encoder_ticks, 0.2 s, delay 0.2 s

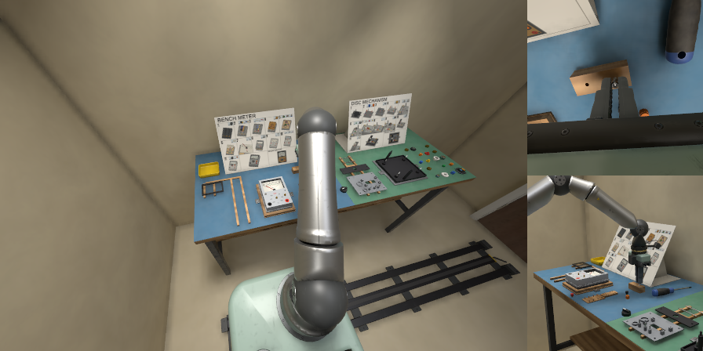R joints 15 53 -13 76 14 52 -24, 619 -247 53, 0 0 -100, -14 -99 0, 7. Torso joints 518. Base. Head -14 48. Camera 9 131 727, 64 -16 -75, -24 -97 0
2220,2652,1896,2915,2203,2644,1777,7,518,0,0,2048,1888,2599

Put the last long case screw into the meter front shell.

2220,2602,1900,2923,2183,2683,1747,0,518,0,0,2048,1889,2599
